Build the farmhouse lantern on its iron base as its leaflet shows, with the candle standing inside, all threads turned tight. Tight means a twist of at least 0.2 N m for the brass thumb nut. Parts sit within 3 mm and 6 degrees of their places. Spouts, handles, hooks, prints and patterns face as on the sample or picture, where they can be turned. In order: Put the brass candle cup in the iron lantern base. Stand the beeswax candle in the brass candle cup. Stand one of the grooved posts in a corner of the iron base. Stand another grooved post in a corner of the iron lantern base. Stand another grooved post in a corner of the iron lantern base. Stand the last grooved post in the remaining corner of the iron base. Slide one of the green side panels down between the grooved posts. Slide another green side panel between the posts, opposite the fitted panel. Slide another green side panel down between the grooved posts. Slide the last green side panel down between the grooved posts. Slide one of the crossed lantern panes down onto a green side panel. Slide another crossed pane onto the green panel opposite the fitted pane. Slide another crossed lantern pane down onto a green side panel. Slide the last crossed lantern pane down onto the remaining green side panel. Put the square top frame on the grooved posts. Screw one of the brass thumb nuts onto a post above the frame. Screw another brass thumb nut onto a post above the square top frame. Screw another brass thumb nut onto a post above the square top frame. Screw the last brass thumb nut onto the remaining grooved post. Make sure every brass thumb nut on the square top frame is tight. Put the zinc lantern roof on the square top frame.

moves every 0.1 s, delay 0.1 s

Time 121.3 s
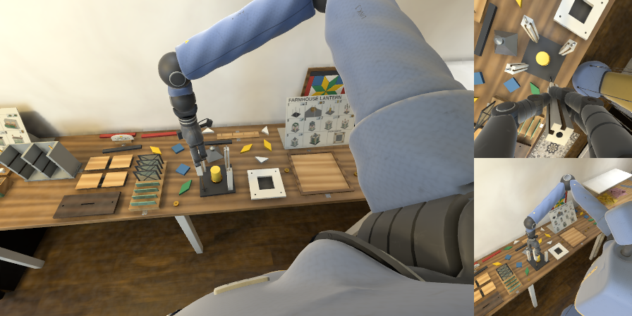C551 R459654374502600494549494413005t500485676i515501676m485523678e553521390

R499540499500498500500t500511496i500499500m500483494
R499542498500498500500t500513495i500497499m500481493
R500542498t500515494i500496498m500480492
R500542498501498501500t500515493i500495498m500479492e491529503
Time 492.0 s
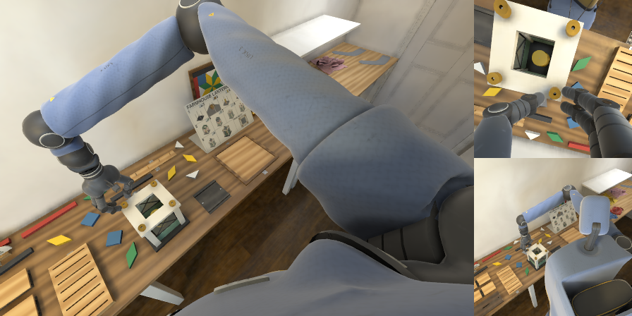C551 R391667332500600500448500415029t500473676i515525678m485525678e481537374

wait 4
R500499498
hold
hold
R501500499
R501505498
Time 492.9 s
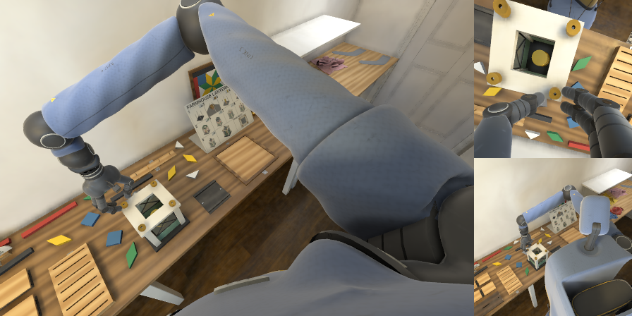C551 R391667332500600500448500415029t500473676i515525678m485525678e481537374

R501509498500499499500
R500511498
R500510498500500500500
R500506498
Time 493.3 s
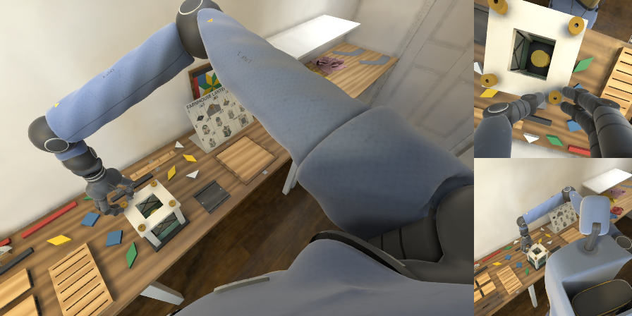C551 R392671332501600500449500414029t500473676i515525678m485525678e480540374

R500501499
hold
hold
R499500499t500503500i500496500m500496500
R499501500t500504500i500495500m500495500
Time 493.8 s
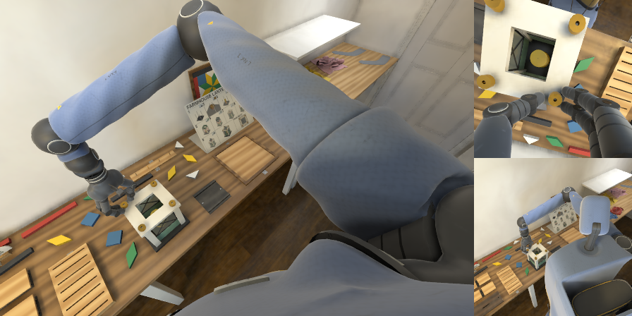C551 R392672332500600500448500414029t500474676i515525678m485525678e480541374

Rt500504500i500495500m500499500
Rt500504500i500495500m500500499
Rt500504500i500495500
Rt500504500i500499500
